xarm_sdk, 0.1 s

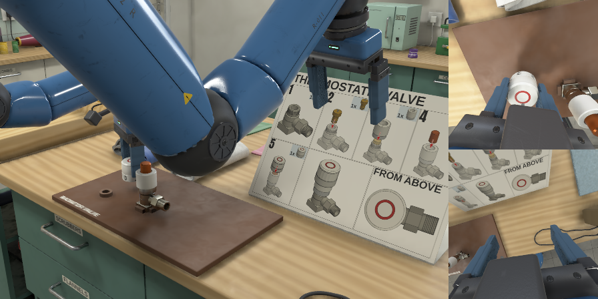R 636 -184 293, 28 2 -96, 1 -100 -2, 94. L 542 293 67, 0 0 -100, -24 -97 0, 49. Camera -15 -596 503, 64 68 -36, 73 -68 1
right.set_servo_cartesian([635.6, -183.9, 293.3, -179.0, -16.2, 0.0])
right.set_gripper_position(850)
left.set_servo_cartesian([542.0, 293.4, 67.0, -180.0, -0.1, -13.8])
left.set_gripper_position(444)

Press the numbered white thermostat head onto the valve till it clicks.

right.set_servo_cartesian([635.1, -184.3, 293.6, -178.9, -16.2, 0.1])
left.set_servo_cartesian([534.0, 268.4, 111.6, -180.1, 0.1, -13.7])
left.set_gripper_position(356)
